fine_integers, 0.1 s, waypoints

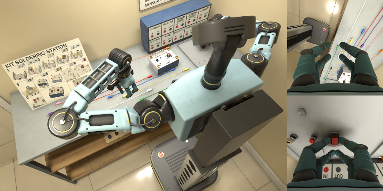R 556 -421 34, 27 0 -96, -1 100 0, 16, tips 19 -16 131, 19 16 131, -19 6 130, -19 -6 130. L 295 239 221, 0 0 -100, 94 34 0, 21, tips 18 18 131, 19 -19 131, -19 -19 131, -19 19 131. Base. Camera -211 353 963, 51 -20 -84, -43 -90 -5
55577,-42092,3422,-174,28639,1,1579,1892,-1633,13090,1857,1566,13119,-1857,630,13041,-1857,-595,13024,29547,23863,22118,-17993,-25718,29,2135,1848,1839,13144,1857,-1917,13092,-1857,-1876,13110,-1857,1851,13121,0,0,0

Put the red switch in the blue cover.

55581,-42093,3419,-174,28638,1,119,1903,-1143,12927,1857,728,12844,-1857,31,12748,-1857,-1,12730,29555,23938,22100,-18061,-25688,8,2137,1852,1837,13147,1857,-1867,13090,-1857,-1806,13142,-1857,1883,13130,-8,-6,1
